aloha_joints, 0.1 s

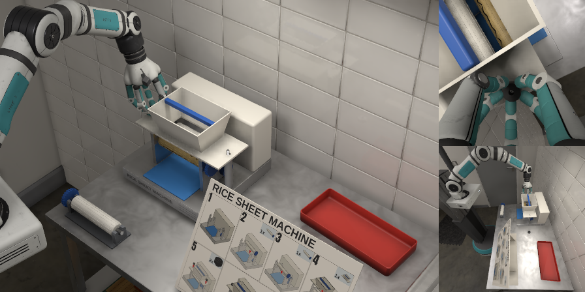R joints -27 53 69 -20 64 -67, 672 232 191, 6 -31 -95, -24 92 -31, 24, tips 0 -21 146, 20 -6 147, 11 16 144, -13 15 145, -19 -9 147. Torso joints 830. Base. Camera -195 -1189 1438, 47 60 -65, 78 -63 -3
[-0.475, 0.931, 1.208, -0.341, 1.113, -1.177, 0.15, 0.000, -0.021, 0.146, 0.020, -0.006, 0.147, 0.011, 0.016, 0.144, -0.013, 0.015, 0.145, -0.019, -0.009, 0.147, 0.830, 0.000, 0.000, 0.000]

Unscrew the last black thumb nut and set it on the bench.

[-0.474, 0.940, 1.202, -0.341, 1.120, -1.632, 0.06, 0.000, -0.014, 0.143, 0.005, -0.003, 0.139, 0.007, 0.009, 0.141, -0.007, 0.010, 0.143, -0.009, 0.000, 0.141, 0.830, 0.000, 0.000, 0.000]
